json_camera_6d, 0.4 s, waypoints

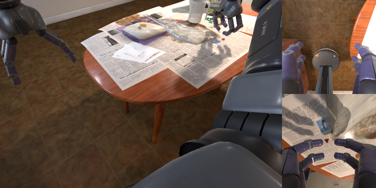R 474 -357 860, 23 54 81, -35 -73 59, 28, tips 22 -24 156, 22 24 156, -22 24 156, -22 -23 156. L -315 -96 494, 0 65 76, 78 -47 41, 151, tips 22 88 176, 22 -88 176, -22 -88 176, -22 88 176. Camera 472, 0 -65 -76
{"right": {"position": [0.474, -0.357, 0.860], "rotation": [-0.908, 0.419, -0.017, -0.349, -0.731, 0.587], "gripper": 0.028, "thumb": [0.022, -0.024, 0.156], "index": [0.022, 0.024, 0.156], "middle": [-0.022, 0.024, 0.156], "ring": [-0.022, -0.023, 0.156]}, "left": {"position": [-0.315, -0.096, 0.494], "rotation": [-0.624, -0.594, 0.508, 0.782, -0.474, 0.405], "gripper": 0.151, "thumb": [0.022, 0.088, 0.176], "index": [0.022, -0.088, 0.176], "middle": [-0.022, -0.088, 0.176], "ring": [-0.022, 0.088, 0.176]}}

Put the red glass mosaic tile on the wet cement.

{"right": {"position": [0.498, -0.343, 0.872], "rotation": [-0.941, 0.332, 0.064, -0.226, -0.758, 0.612], "gripper": 0.028, "thumb": [0.022, -0.023, 0.156], "index": [0.022, 0.024, 0.156], "middle": [-0.022, 0.024, 0.156], "ring": [-0.022, -0.023, 0.156]}, "left": {"position": [-0.315, -0.096, 0.494], "rotation": [-0.624, -0.594, 0.508, 0.781, -0.474, 0.406], "gripper": 0.151, "thumb": [0.022, 0.088, 0.176], "index": [0.022, -0.088, 0.176], "middle": [-0.022, -0.088, 0.176], "ring": [-0.022, 0.088, 0.176]}}
